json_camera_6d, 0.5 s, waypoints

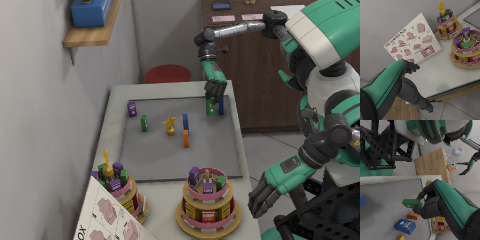R 109 -69 1613, -28 91 31, 63 42 -66, 4, tips 19 32 125, 19 60 125, 6 44 74, -10 40 66, -21 39 60. L 222 185 1028, 6 82 56, 99 -13 8, 96, tips 15 12 123, 21 -106 124, 4 -106 125, -13 -107 122, -28 -104 102. Base. Camera 1009, -6 -82 -57
{"right": {"position": [0.109, -0.069, 1.613], "rotation": [0.729, -0.013, 0.684, 0.626, 0.417, -0.659], "gripper": 0.004, "thumb": [0.019, 0.032, 0.125], "index": [0.019, 0.060, 0.125], "middle": [0.006, 0.044, 0.074], "ring": [-0.010, 0.040, 0.066], "little": [-0.021, 0.039, 0.060]}, "left": {"position": [0.222, 0.185, 1.028], "rotation": [-0.141, -0.553, 0.821, 0.988, -0.131, 0.081], "gripper": 0.096, "thumb": [0.015, 0.012, 0.123], "index": [0.021, -0.106, 0.124], "middle": [0.004, -0.106, 0.125], "ring": [-0.013, -0.107, 0.122], "little": [-0.028, -0.104, 0.102]}, "base": [0.000, 0.000, 0.000]}

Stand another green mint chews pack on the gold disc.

{"right": {"position": [0.089, -0.016, 1.419], "rotation": [0.881, 0.139, 0.453, 0.321, 0.528, -0.786], "gripper": 0.000, "thumb": [0.019, 0.037, 0.124], "index": [0.019, 0.055, 0.124], "middle": [0.006, 0.044, 0.073], "ring": [-0.010, 0.040, 0.066], "little": [-0.021, 0.039, 0.060]}, "left": {"position": [0.221, 0.185, 1.028], "rotation": [-0.141, -0.553, 0.821, 0.988, -0.131, 0.081], "gripper": 0.096, "thumb": [0.015, 0.012, 0.123], "index": [0.021, -0.106, 0.124], "middle": [0.004, -0.106, 0.125], "ring": [-0.013, -0.107, 0.122], "little": [-0.028, -0.104, 0.102]}, "base": [0.000, 0.000, 0.000]}
